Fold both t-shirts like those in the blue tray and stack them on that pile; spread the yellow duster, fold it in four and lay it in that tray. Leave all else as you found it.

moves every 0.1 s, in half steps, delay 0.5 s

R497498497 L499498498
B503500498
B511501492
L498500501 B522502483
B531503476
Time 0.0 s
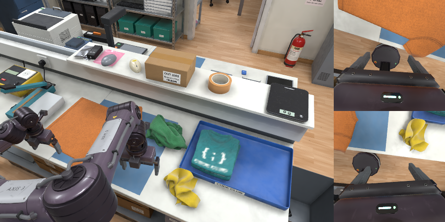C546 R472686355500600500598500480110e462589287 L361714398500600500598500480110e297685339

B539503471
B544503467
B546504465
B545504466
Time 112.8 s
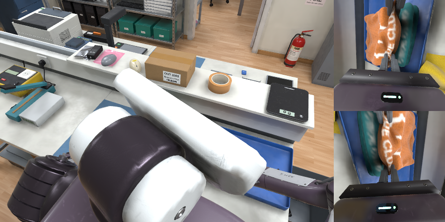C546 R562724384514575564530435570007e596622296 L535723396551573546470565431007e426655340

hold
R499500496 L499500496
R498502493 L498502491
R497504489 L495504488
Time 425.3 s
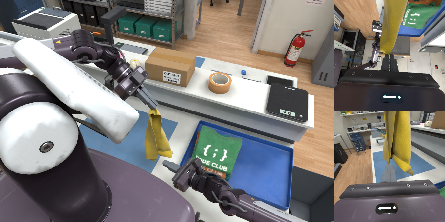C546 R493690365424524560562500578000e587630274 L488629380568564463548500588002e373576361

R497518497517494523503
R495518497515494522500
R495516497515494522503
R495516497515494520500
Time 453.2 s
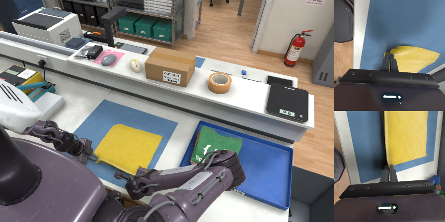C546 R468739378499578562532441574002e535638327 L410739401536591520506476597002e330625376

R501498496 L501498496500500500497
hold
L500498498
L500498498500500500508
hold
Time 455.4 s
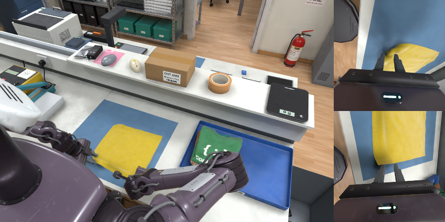C546 R467736376499579562533442575026e537638325 L410737400536591521506475597026e327624374

R511454528472504503500e484480529 L516448525490514506500
R512456532472504503500 L519450530490512506500
R514464535475504502500 L521458532490510506500
R515472537479502501500 L522468537493510504500
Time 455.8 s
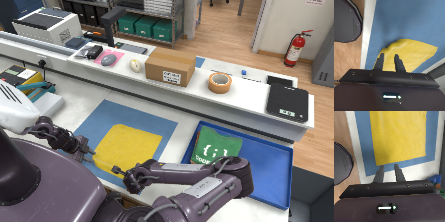C546 R466729374496584554534450580029e541638321 L409729398536592518511477597029e324621371

R520478544481502501500 L526476544495510505500
R523480554484502500500 L528478551495510505500
R526484558485500500500 L529480557495508505500
R525486556485500500500 L529482557497508503500
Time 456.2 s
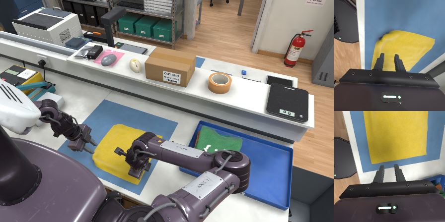C546 R468720380495593537538468587029e538635325 L412718404534594508521484597029e327618374

R523490547490500499500 L525486546499506504500
R516492535494500500500 L518490534499504504500
R510494517 L510494517
hold
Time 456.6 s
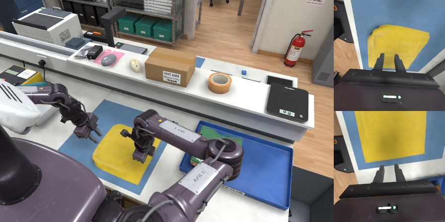C546 R472715389495597524539480590029e534630332 L417713412531595502527489596029e335616382

hold
hold
L500498498
hold
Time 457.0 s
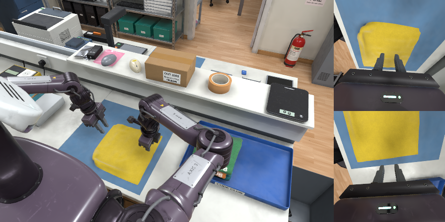C546 R477713402494599514539490591029e527628337 L423710425528596497533493594029e345614388

R503500497
hold
R501500496
R501500496
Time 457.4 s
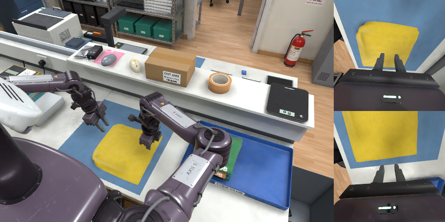C546 R477712402494599514539489591029e527628337 L423710426528596497533493594029e346614388

L500498498
hold
R500502498 L502502499
R501514496e495510505 L503514497e509512504
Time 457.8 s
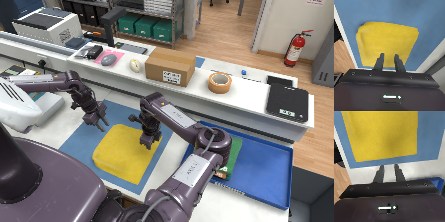C546 R477713403494599514539489591029e527628337 L423710426528596497533493594029e346614389

R501530496e495526505 L501530496e507528504
R500544498e495540505 L501542496e507542504
R500548498e493546504 L500548498e507546504
R501542496e495544503 L500544498e507542504
R501536496e495540503 L501538496e505540503
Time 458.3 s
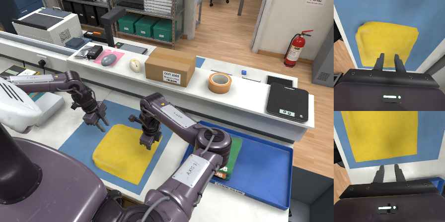C546 R477713403494599514539489591029e527628337 L423710426528596497533493594029e346614389

R503534497e495536503 L501532496e505538503
R503530497e495532503 L501528496e505532503
R501526496e495530505 L501526496e506528501
R501524496e497532503 L500524498e505532503
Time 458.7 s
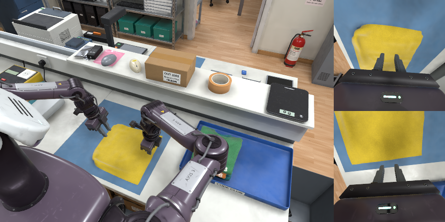C546 R477723403494599514539490591029e527636338 L423721426528596497533493594029e347622389

R501518496e497528503 L500516498e504530501
hold
hold
hold
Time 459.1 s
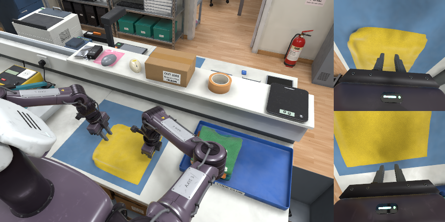C546 R478731402494599514539489591029e527643337 L423728426528596497533493594029e347630389

hold
hold
R500498516501500504500 L506500510501500502500
R499496535502498509500 L511500523502502507500
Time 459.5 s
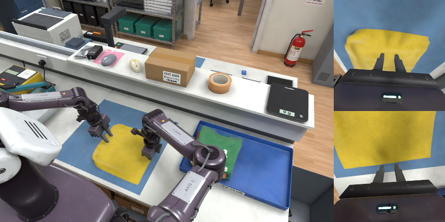C546 R478734402494599514539489591029e527648337 L423731426528596497533493594029e346635389

R498496547501496513500 L514500533501502511500
R498496555502496515500 L517502539501500511500
R499496560502496517500 L516502541501500511500
R500496558502496515500 L516502541501500511500
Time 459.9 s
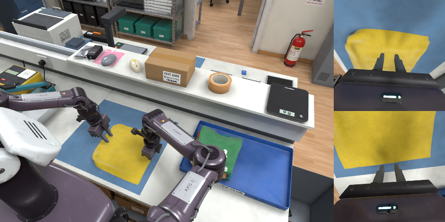C546 R477734403494599514539490591029e527648337 L423731426528596497533493594029e346635389

R500496556501496513500 L516500541502502509500
R504496549499498510500 L515502537502502509500
R506498541499500506500 L514504533500500506500
R507504531497500503500 L514506526
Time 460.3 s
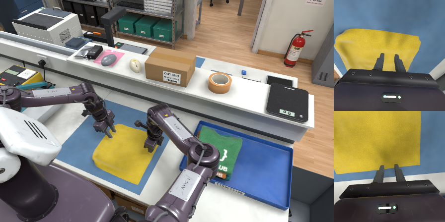C546 R477734413485598514538492592029e523649340 L426732433522598498534494594029e355635393

R507508520e397504525 L511508521498500501500
R506506516e412508514 L508510517
R508504517e433514505 L509510515
R509504515 L511512515500500500500
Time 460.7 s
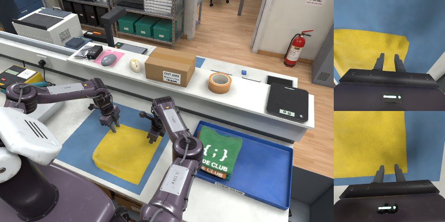C546 R477733427475596513536497593029e512648346 L430733444514599498536497593029e368635396

R508512510498500501500 L511516515498500501500
R508518502 L508518508
R504518493 L505514503
R502514492e511506499 L499514498
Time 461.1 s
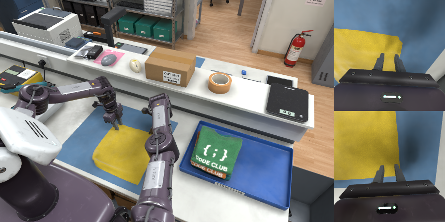C546 R478735434473596512536499593029e493649351 L432735449514599496535499593029e377637397

R501512490e515500500 L497514495
R501508490e515498498 L497510495
R501506490e511500499 L501508496
hold
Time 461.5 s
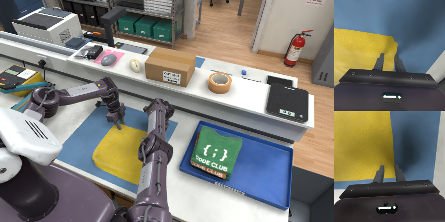C546 R480739437473596510536500593029e487652350 L434739453513599495535500593029e386640397

L500504494
R500502492
hold
R501502490500500500493 L500504494500500500493
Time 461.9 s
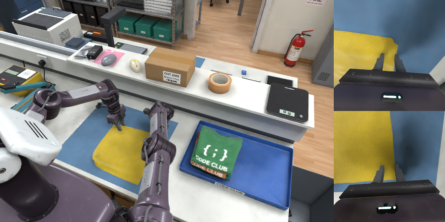C546 R479741437473596510536500593029e489652350 L434742453513599495535500594029e387642397

hold
R501502490500500502490 L498504491498500500490
R499502489 L499504489
R497502487498500500492 L497504489500500502490
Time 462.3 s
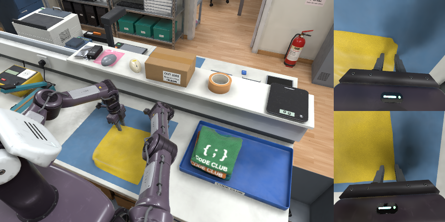C546 R480741437473596511536500593029e490651351 L434742453513599495535500594029e387643397

R498502485 L497504489500500502492
R498502485500500500497 L497504489500500500492
R498502485 L497504489
R498502485500500500495 L497504489
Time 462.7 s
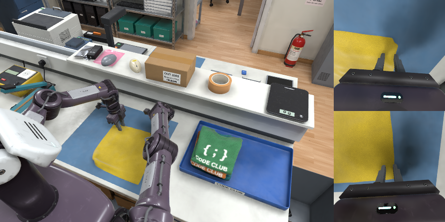C546 R480741437473596511536500593020e491651351 L434742453513599495535500594025e387643397

R497502487500500500495 L497504489
R499502487 L497504489
R499502487 L497504489
R499502487 L497504489
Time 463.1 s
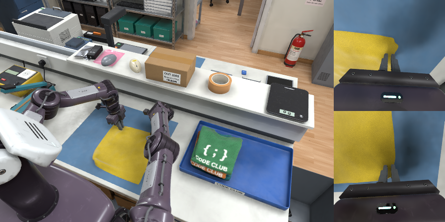C546 R479741436473596511536500593010e492649351 L433742452513599496535499593008e385642397

R499502487 L496504491
hold
L498504493498500501495
hold
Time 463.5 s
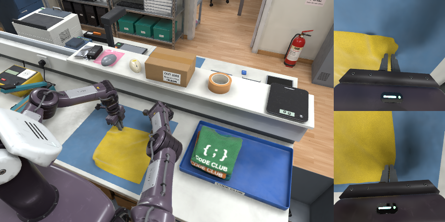C546 R479741435473596511536499593002e494647351 L433742451513599496536499593008e384642397

hold
hold
hold
hold
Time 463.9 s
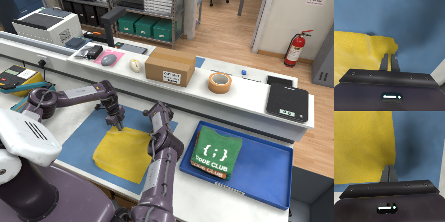C546 R479741435473596511536499593002e495646351 L433742451513599496536499593008e383642397

hold
hold
L502504500
L504504507
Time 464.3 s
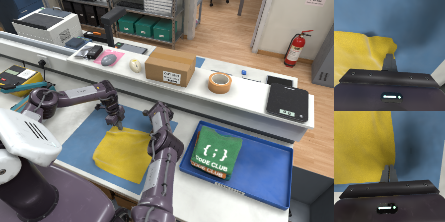C546 R479741435473596511536499593002e495646351 L433742451513599495536500593000e384642397

L507506512
L507504512
L507504512
L506504508500500500506
L504500501
L500496498502500500510
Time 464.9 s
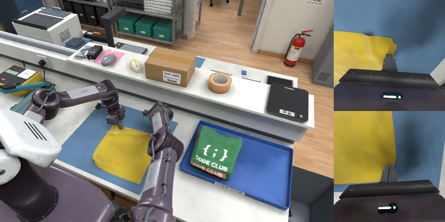C546 R479741434473596511536499593002e495647351 L433742452513599495536500593000e386642397

L499488496
L498482493500500500508
L499480489
L497484489500500500511
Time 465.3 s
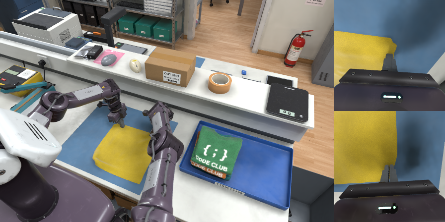C546 R479741434473596511536499593002e495647351 L435742455513599494535501593000e393644396

L495486486
L494488484500500500508
L494488484
L495490486
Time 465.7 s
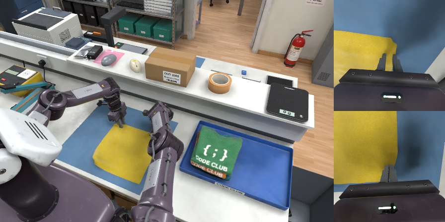C546 R479741435473596511536500593002e495646351 L435739455513599495536500593017e392643396

hold
L500498494
hold
hold
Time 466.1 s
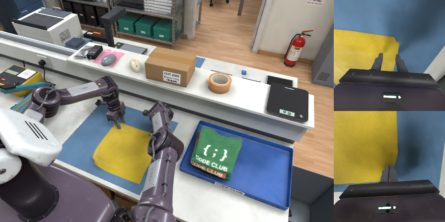C546 R479741435473596511536500593002e495646351 L434737453513599495536500593036e387640397

hold
hold
L500498494
L498498491
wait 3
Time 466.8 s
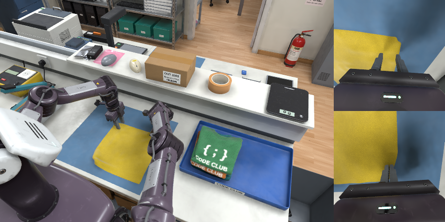C546 R479741435473596511536500593002e495646351 L433736452513599495536500593036e384639397

L500504500501500496500
L500510502500500494500
L497514503498500491500
L498512501500498492500
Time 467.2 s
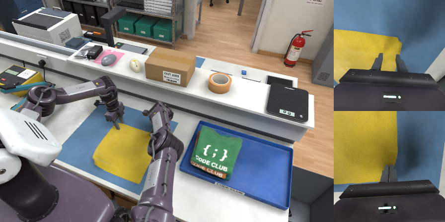C546 R479741435473596511536500593002e495646351 L433736452513599495536500593036e383639397

L498512500500498494500
L499512498
L501510496
L501508496
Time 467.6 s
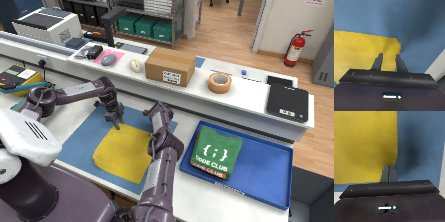C546 R479741435473596511536500593002e495646351 L433738453516599494536499593036e383640397

L501506496
L499504496
L499506496500500500497
L499506496500500500496
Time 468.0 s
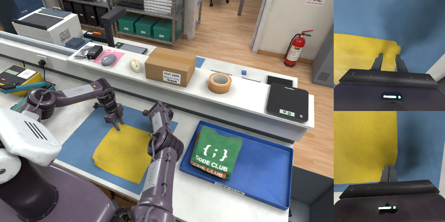C546 R479741435473596511536500593002e495646351 L432740453520598494535499594036e382642397

L499506496500500500509
hold
hold
hold
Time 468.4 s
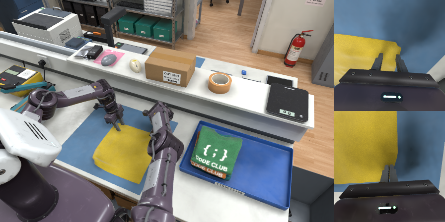C546 R479741434473596511536499593002e495646351 L432741453520598494535499594037e383643397

hold
hold
hold
L500506494502500500493
hold
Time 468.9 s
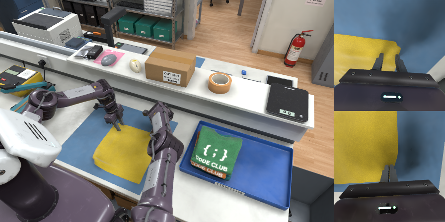C546 R479741434473596511536499593002e495647351 L432741453520598494535499594033e383643397

hold
L500506494500500500504
hold
hold
L499506496500502500495
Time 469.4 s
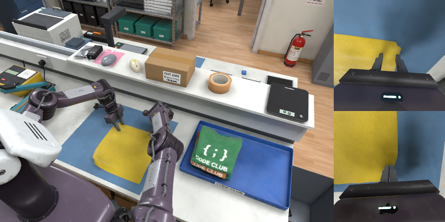C546 R479741434473596511536499593002e495647351 L432741453520598494535498594035e383643397

L500506494
L498506491500500500490
hold
L496506491502500500490
hold
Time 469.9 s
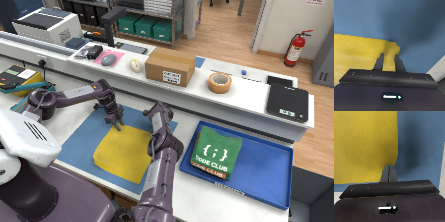C546 R479741434473596511536499593002e495647351 L432741453520598494535498594030e382643397

L496506491500500502495
hold
L496506491500500500497
L497506489
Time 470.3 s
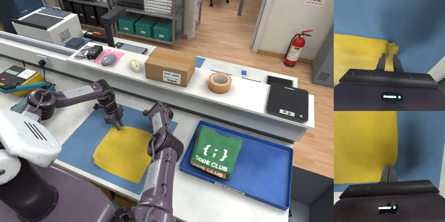C546 R479741434473596511536499593002e495647351 L432741453521598494535498594015e382643397

L497506489500500502495
L497506489
L497504489
L497504489
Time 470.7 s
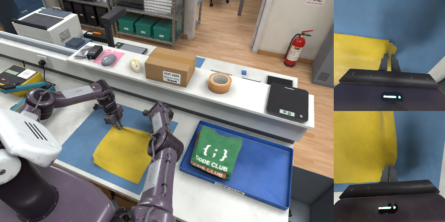C546 R479741434473596511536499593002e495647351 L432741452520598495535498594005e381642397

L496506491
hold
hold
hold
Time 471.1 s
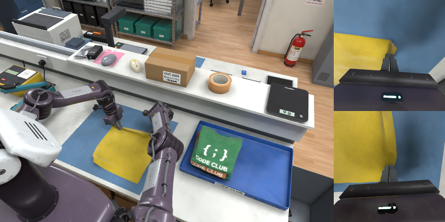C546 R479741434473596511536499593002e495647351 L432741452520598495535498593002e379642397

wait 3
R501490490 L497490489500498500500
R499474487504500499500 L495474486502498499500
R496458483509500496500 L495456486507498498500
R496448476511500497500e557460486 L496448483509496496500
R494448474511500497500 L495446478509496496500
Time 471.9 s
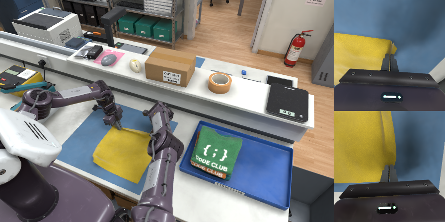C546 R479741434473596511536499593002e495647351 L432741451520598495535497594002e378642397

R492452473509500496500 L493450478509496496500
R490458468509500496500 L490456473511496497500
R487458464512500495500 L488458468511496497500
R482462456512500495500 L485460461511498497500
